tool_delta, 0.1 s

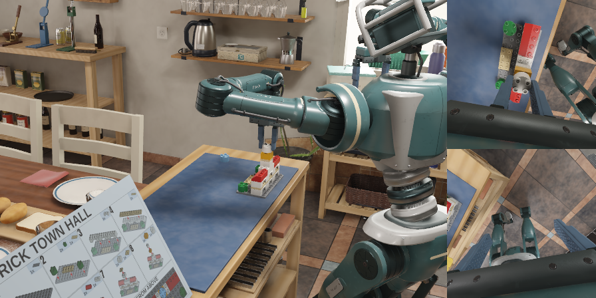R 493 405 1759, 0 100 0, 89 0 46, 110. L 151 575 1602, 0 100 0, 92 0 -39, 30. Base. Camera 722, 1 35 94, 100 -2 0

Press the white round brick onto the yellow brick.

R500500500 L498500509500500500470 B500500500
